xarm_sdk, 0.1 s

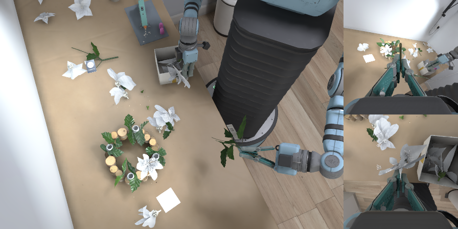R 266 -262 158, 20 8 -98, -74 -64 -21, 2. L 552 40 329, 10 -92 -38, -85 -27 45, 2. Camera 869 -63 1230, -35 -16 -92, -39 92 -1
right.set_servo_cartesian([266.3, -262.4, 158.2, -168.1, -3.9, -50.2])
right.set_gripper_position(15)
left.set_servo_cartesian([552.1, 40.5, 329.1, 129.7, -54.0, -28.0])
left.set_gripper_position(16)

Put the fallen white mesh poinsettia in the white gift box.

right.set_servo_cartesian([234.9, -290.3, 164.0, -171.6, 2.6, -53.9])
right.set_gripper_position(0)
left.set_servo_cartesian([552.2, 40.6, 329.1, 129.7, -54.0, -28.0])
left.set_gripper_position(3)
